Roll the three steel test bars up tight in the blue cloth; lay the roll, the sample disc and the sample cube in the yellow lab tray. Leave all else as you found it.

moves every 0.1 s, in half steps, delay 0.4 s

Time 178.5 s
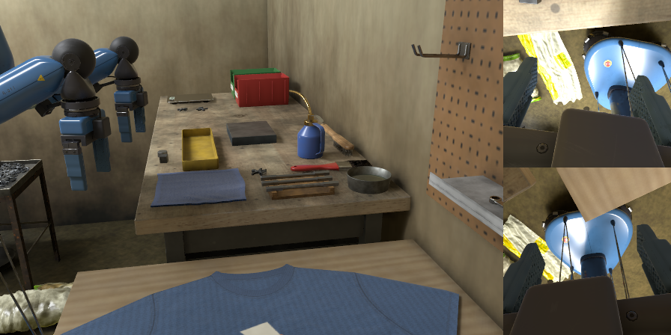C519 R417580472500600500486500401094e343547457 L414586572500600500486500401094e339552559

hold
B502501497
B506502491
B512504481
B519506472
B525508464
B529509458
B531510453
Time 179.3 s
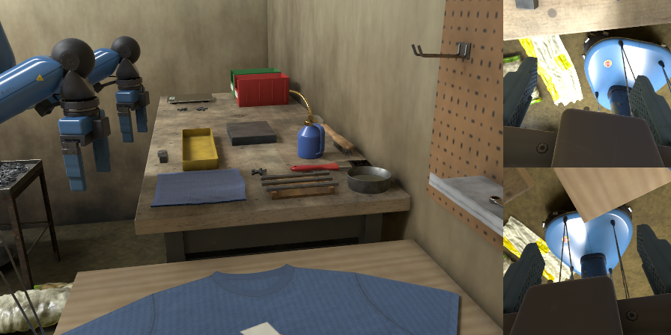C519 R417580471500600500484500401094e343547457 L417585570500600500484500401094e341552559

B533510450
L497498499 B535510448
B534510448
B532510450
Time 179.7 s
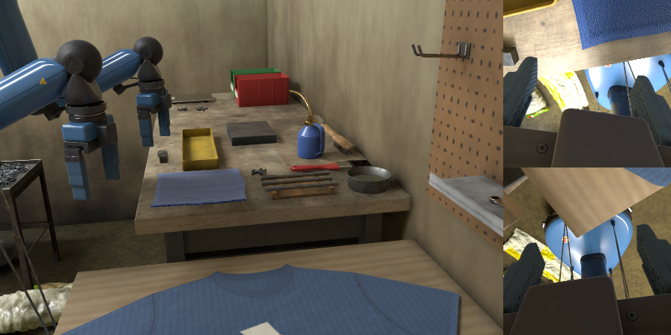C519 R425580458500600500472500404094e348547453 L436586558500600500472500404094e357552555

B530509454
B527508460
B522507467
B516506475
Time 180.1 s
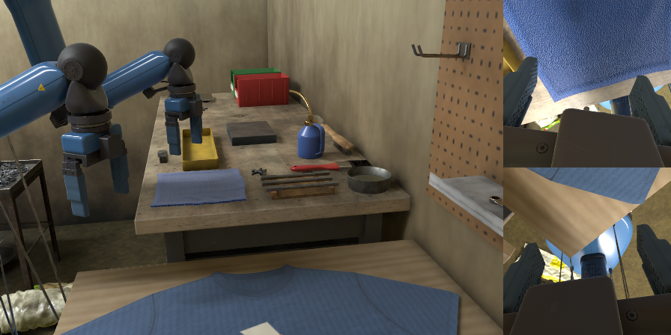C519 R431580441500600500458500409094e355547448 L457586537500600500458500409094e379552547

B510504484
R495496503
hold
hold
